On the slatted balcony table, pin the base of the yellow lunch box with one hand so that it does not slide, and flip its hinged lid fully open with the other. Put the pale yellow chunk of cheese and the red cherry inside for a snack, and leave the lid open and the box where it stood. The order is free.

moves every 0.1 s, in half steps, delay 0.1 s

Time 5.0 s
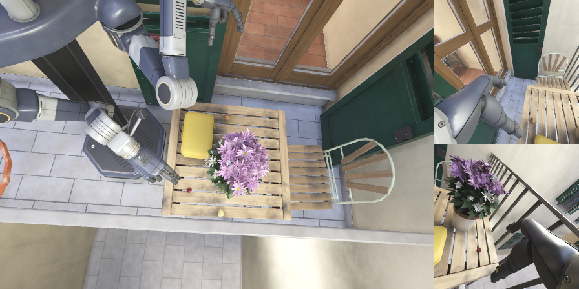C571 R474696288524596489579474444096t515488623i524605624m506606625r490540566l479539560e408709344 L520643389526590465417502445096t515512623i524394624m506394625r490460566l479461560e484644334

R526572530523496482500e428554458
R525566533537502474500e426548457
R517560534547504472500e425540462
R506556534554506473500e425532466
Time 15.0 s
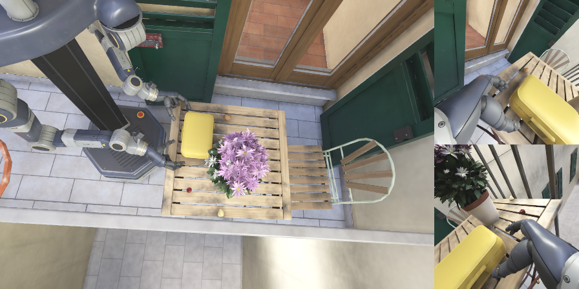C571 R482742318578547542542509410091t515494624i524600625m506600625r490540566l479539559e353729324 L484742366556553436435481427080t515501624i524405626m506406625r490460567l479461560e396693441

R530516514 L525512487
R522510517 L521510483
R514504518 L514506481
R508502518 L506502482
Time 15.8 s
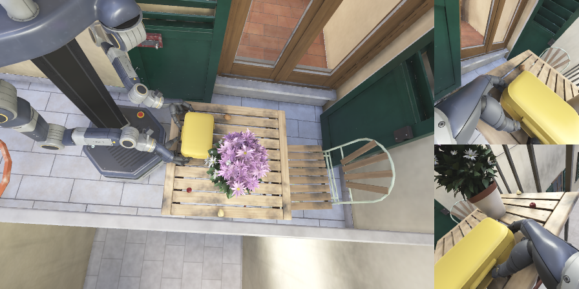C571 R489746324577547544545509411093t515494624i524604624m506600625r490540566l479539559e360729326 L489745359557553437436481426082t515501624i524402625m506406625r490460567l479461560e399703434

R502504532 L497506471i500506501
R501506532i500490503 L497510471i499510501
R502508530i500485504m500493501 L496512476i499514503
R503510527i500481505m500490502 L497510477i499518503m500508501
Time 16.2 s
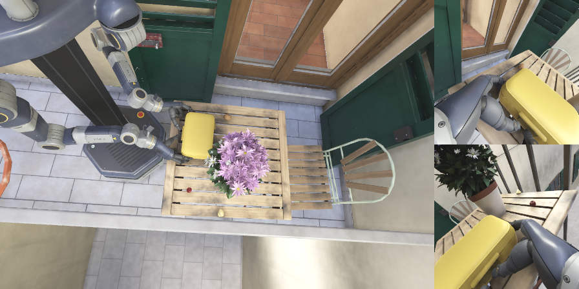C571 R489747327578547541543508410096t515494624i524612621m506608624r490540566l479539559e360729325 L489746357559553439437483424089t515501624i524394622m506399624r490460567l479461560e400706431

R503508527i499478506m500488502 Li499520504m501510501
Ri498475506m500486502 Li498523504m501511501
Ri498473506m500485502 L496506480i498525504m500512501
Ri498471506m500483502 Li498527503m500513501
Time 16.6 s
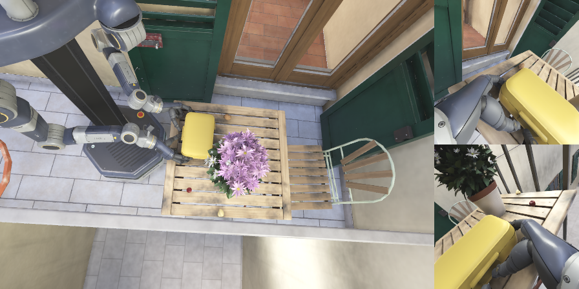C571 R489747327578547540542508410096t515494625i525612621m507607624r490540566l479539559e360729325 L489747357560553440438483423089t515501624i525395623m507400624r490460567l479461560e401707431

R503504533505498502500t500496499i498476507m500488503 Li498529503m500514501
R505504543510510504500i497475507 L495506478i498530503m500514501
R506502545512512504500i497472507m499488502 Li498531503m500514501
R507502543512506504500i497470508 L494508474i498532502m500514501
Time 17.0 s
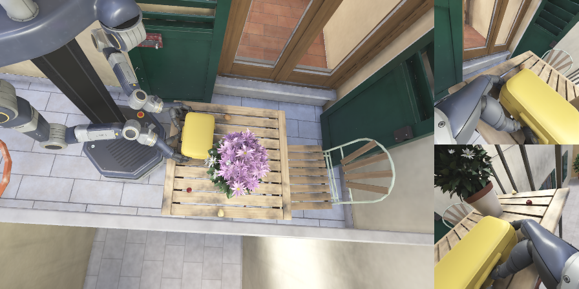C571 R489747327581547534533511406096t515491624i525611622m507607625r490540566l479539559e361729326 L490747357560554441438484423086t515501624i525397623m507402625r490460567l479461560e401707430

R508500540513502505500t501499500i497470507m499486502 Li497533502m499515501
R509498542518498506500i497472507 L493508473i497535501
R510496544519496505500t505502501i497473506m499488502 Li497537501m499516500
R510494546522496506500i498484504m499493501 L492510471i497538500
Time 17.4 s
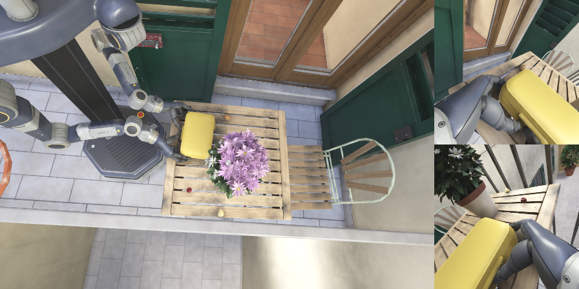C571 R489746327582547532525520405096t509487622i525607624m507604626r490540566l479539559e364729327 L490747358561553441439484422086t515501624i525398624m507403625r490460567l479461560e401707430

R510494546524498505500t507507503i498492503m499495501r500500499 Lm499516500
R510492546526498504500t509510504m498493501r500500497l500500497 Lm499516500
R511490541526498504500t511506503i498491503m498491501l501500497 Li496537500
R509490537524498505500t513500502i497489504m498489502r500500497 L489510468
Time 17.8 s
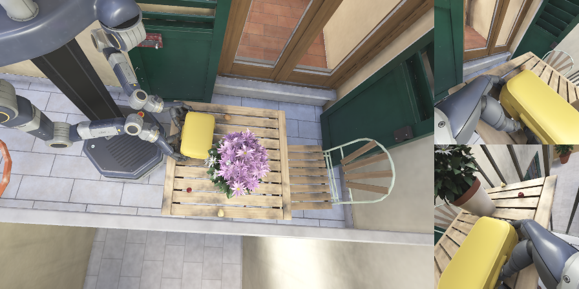C571 R489745329581546535521532408096t500496623i527614621m509613624r490540564l479539558e366729328 L490747358561553441439484422084t515501624i525400624m507405625r490460567l479461560e401707430

R509488537523500503500t515496501i497489504m497488502r500500497l501501498
R509488537523500503500t515495501m496487503 L489510468
R508494536520498502500t507497500i497487506r500501498l500501499 Li497536499
Rt503497499r500501500l500500501
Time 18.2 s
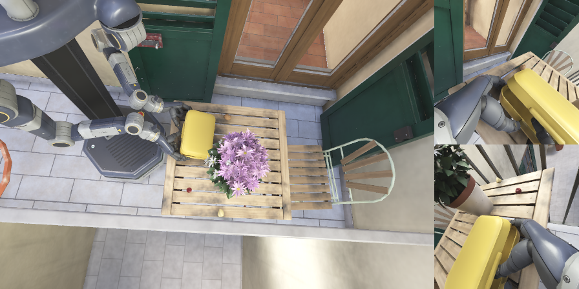C571 R490743330581545537517543411096t513493624i526619618m510620620r490540561l479540555e368729328 L490747358561553441439485422082t515501624i524402625m506407625r490460567l479461560e401707430

R506498534509494501500t501498500i497486507m496484505r500501501
Rt501498500r500500502l500499502
Rr500500502 Lm499513500
R505498522i498486507 L496504484i498535499m499512500
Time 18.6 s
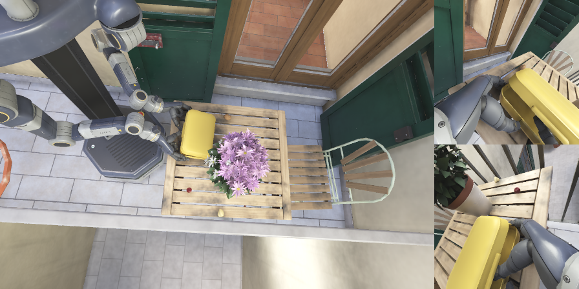C571 R490743330581545537516545412096t515489623i526620617m510620621r490541563l479540557e369729329 L490747358561553441439485422082t515501624i523402625m506407625r490460567l479461560e401707430

R506496498t500499500m497485505r500500502l500500502 L508494514
R506494478i498487506m497487504 L515488537
R505492465r500500502l500500502 L519482546m500498500
R502492473t501499500i499494503m498493502 L517480547499508498500t500499500i500509499m501490500
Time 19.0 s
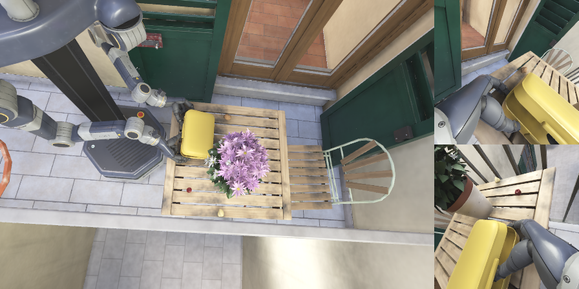C571 R490742326580543541518547413096t514489623i524608623m507610624r490541565l479539559e369729328 L493746364557553438436481425063t515502624i521430625m505418625r490460567l479461560e399703434

R501496491t501499500i500498501 L514480540504514494500i501490502m501489500
R502498504m499500500 L517484521504514494500i502477502m501492500
R502494506i500501500m500501500 L528494499503508497500i502475501
R503488501493496499500t501499500 L527504487502502499500i501482499
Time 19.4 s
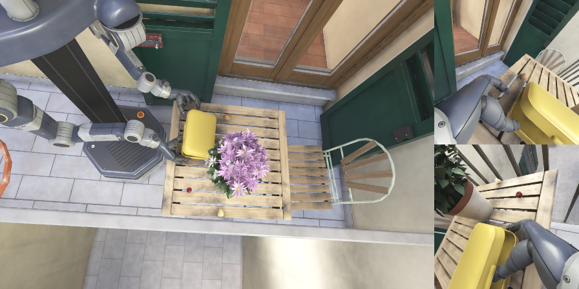C571 R491741324580543541519547414096t515488623i524605625m506606626r490541566l478539559e369728328 L497742370553553434429485431073t515501624i523420626m506407626r490460567l479461560e398696440

R507482497480490493500 L516516487i501491499e520526492
R508478494470486491500 L505524491i500496499e512516493
R507478497468486492500 L498522496e504508494
R510472504468486490500 L496516500i500499500
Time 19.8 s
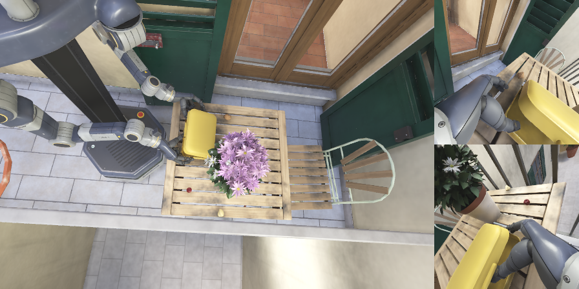C571 R493738323579546540528532409096t515487623i524604625m506607626r490541566l478539559e370728328 L501746368553553434429485431080t517501624i524406625m507406626r490460567l479461560e402702439

R515464511468486490500
R520456518468486492500 L498506501t494499500
R525450524470484491500 Lt493499500
R529444529469484489500t500501500 Lt492499500
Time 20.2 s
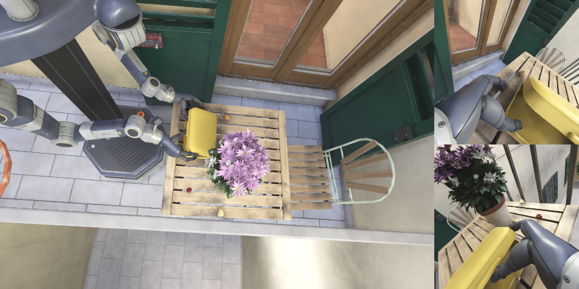C571 R497729326578551537539507408096t515487623i524605624m506607626r490541566l478539559e372728328 L500747368553553434429485431081t520501624i524405625m507406626r490460567l479461560e402702438

R535442531468484490500 Lt492499500
R539442531468484490500i500501500 Lt492499500
R545442529468486490500
R548446527468486492500i500501500
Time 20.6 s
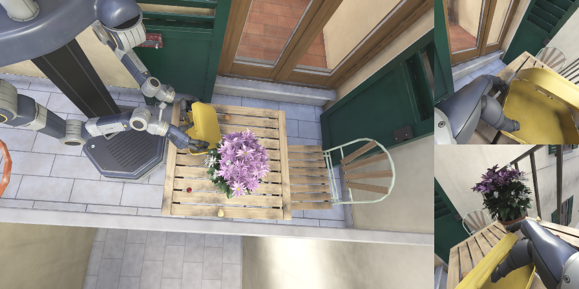C571 R505717332577554534550481415096t515488623i524605624m506607626r490541566l478539559e379727330 L500747368553553434429485431080t514501625i524405625m507406626r490460567l479461560e402702438

R548452526470486491500
R547458524469486489500
R546462526468486490500
R544468523468486492500 Lt496498499
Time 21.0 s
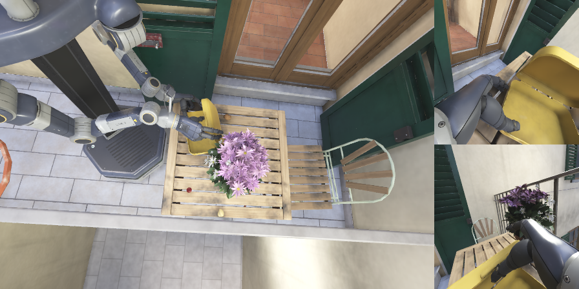C571 R517707338578556528556458429096t515488623i523604625m506607626r490541566l478539559e390723331 L501747368553553434429485431080t514501625i524405625m507406626r490460567l479461560e402702438

R542472522470484491500
R536478519469484489500 Lt497498499
R529482518468486490500
R517486515475488493500 Lt497500500
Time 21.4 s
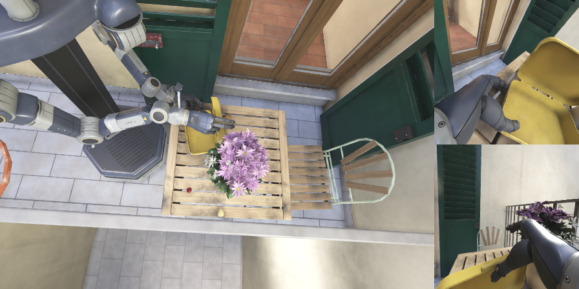C571 R526702342578558523560439449096t515488623i523604625m506607626r490541566l478539559e398719330 L501747368553553434429485431079t515499624i524405625m507406626r490460567l479461560e402702438

R505492507490494496500
Lt496501500
R497500499
R497500499
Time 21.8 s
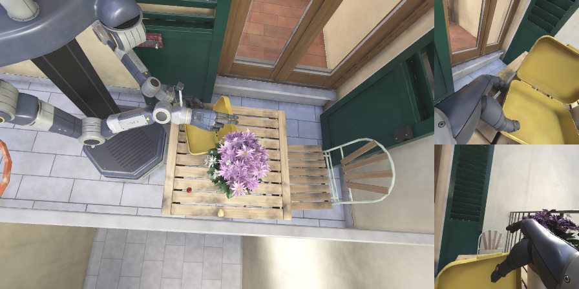C571 R528700344579557522561433456096t515488623i523604625m506607626r490541566l478539559e400718329 L501747368553553434429485431080t515500624i524405625m507406626r490460567l479461560e402702438

Lt497500500
hold
L498502501501504497500
L499500498501506497500
L501502497502510499500
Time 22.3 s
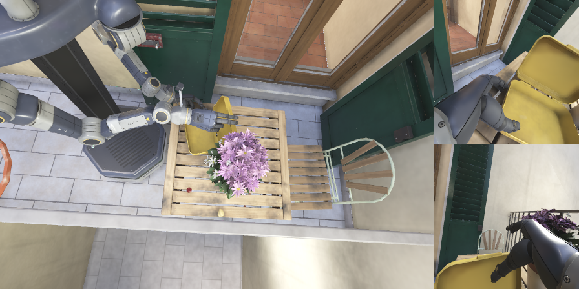C571 R528701343579557522560434456096t515488623i523604625m506607626r490541566l478539559e400718329 L501747367552553433428485432080t515501624i524405625m507406626r490460567l479461560e402702438

L505502496500514500500
L504502494500514500500
L504500494502514499500i500501500
L504500494501516497500
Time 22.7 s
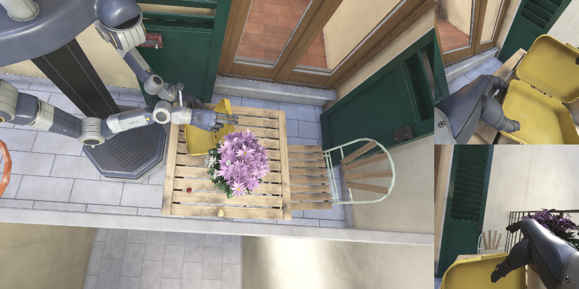C571 R528701343579557522561434456096t515488623i523604625m506607626r490541566l478539559e400718329 L502747366546553429423484438081t515501624i524405625m507406626r490460567l479461560e405701441

L504500494501514497500
L502500495501512497500
L502500495499510498500
L501500497500508500500t497499501
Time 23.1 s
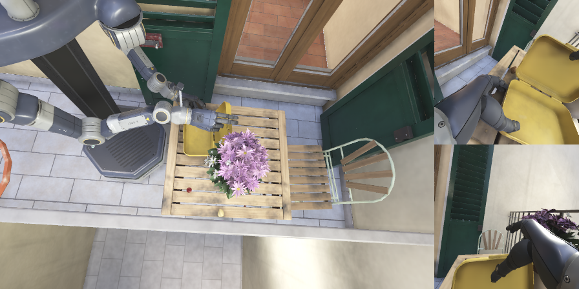C571 R528701343579557522561434456096t515488623i523604625m506607626r490541566l478539559e400718329 L502747365539553425417485446081t515501624i523405625m507406626r490460567l479461560e409700445

Li501501501
hold
L499500498501502497500t499500500i501502501
Lt500495500i500505500m500503499r500500498l500500499
